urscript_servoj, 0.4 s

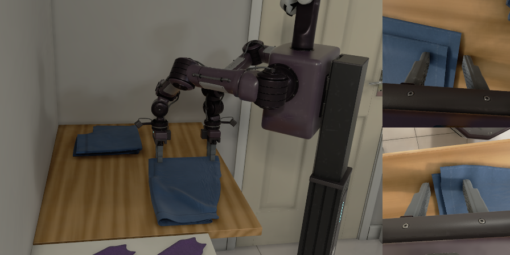R joints 86 28 -113 105 -63 -4 125, 389 -73 17, -7 8 -99, -63 77 11, 49. L joints 91 0 -127 57 -65 21 9, 556 66 17, -7 8 -99, 63 -77 -11, 49. Torso joints 738. Base. Camera -322 1469 813, 43 -82 -37, -87 -48 6
servoj([1.5091, 0.4930, -1.9723, 1.8341, -1.1011, -0.0781, 2.1901]) # right
rq_move(142) # right
servoj([1.5837, 0.0078, -2.2111, 0.9891, -1.1287, 0.3590, 0.1561]) # left
rq_move(141) # left
set_torso([0.738])
set_base([0.000, 0.000, 0.0000])

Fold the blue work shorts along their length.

servoj([1.4987, 0.4889, -1.9767, 1.8206, -1.0928, -0.0828, 2.1808]) # right
servoj([1.5739, 0.0039, -2.2149, 0.9784, -1.1233, 0.3585, 0.1529]) # left
